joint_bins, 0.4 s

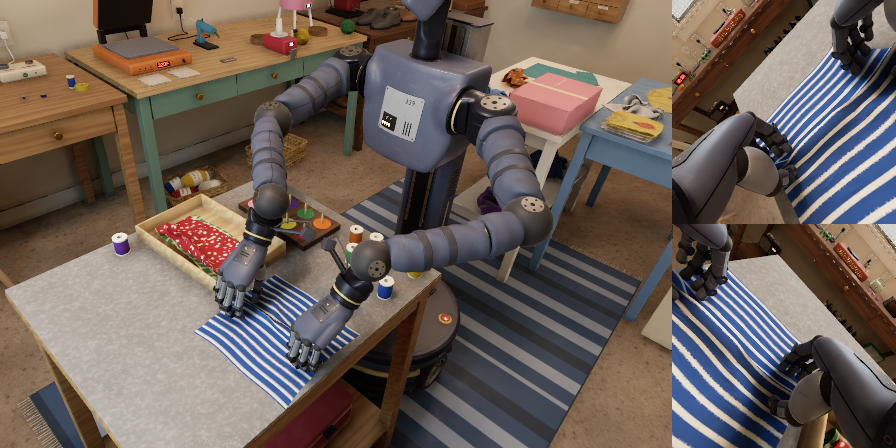R joints 80 -3 -89 49 54 -57 48, 692 90 794, 1 0 -100, 97 25 1, 37, tips 16 24 124, 21 76 125, 4 76 125, -12 76 122, -27 78 110. L joints 77 46 -85 78 65 -49 28, 682 266 795, 2 0 -100, -98 19 -2, 18, tips 15 -33 124, 21 -66 125, 4 -68 125, -13 -61 122, -28 -63 109. Torso joints 573. Base. Camera 1101 669 1525, -61 -53 -59, -69 72 7

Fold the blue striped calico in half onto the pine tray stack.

129 129 129 130 127 128 129 127 127 126 128 128 128 128 128 128 128 128 128 128 128 128 128 129 128 129 129 128 128 128 57 128 128 128 128 128 128 128 128 128 128 128 128 128 128 128 128 128 128 128
